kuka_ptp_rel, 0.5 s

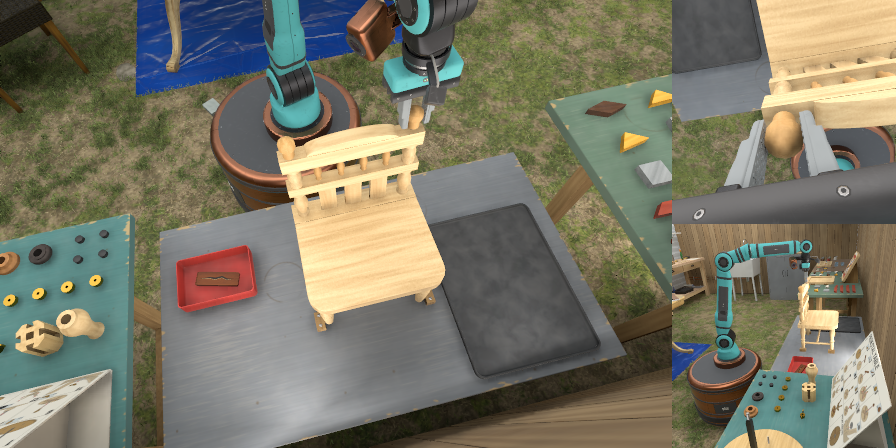R joints 50 5 84 0 91 -168, 475 -501 436, 0 0 -100, -89 -46 0, 30. Base. Camera 460 -1000 970, -13 45 -88, 98 18 -6

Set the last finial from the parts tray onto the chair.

PTP_REL {A1 0.01, A2 0.01, A3 -0.47, A4 0.00, A5 0.45, A6 -0.01}
GRIP(27.2)
